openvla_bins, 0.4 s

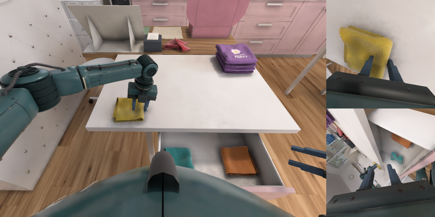R 404 146 436, -70 -14 69, -1 98 19, 37. L -103 -3 628, -23 66 71, 97 8 24, 39. Base. Head 0 49. Camera 1289, 0 -66 -75

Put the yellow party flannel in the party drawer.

128 128 128 128 128 128 87 124 128 128 127 119 136 67 128 128 128 128 128
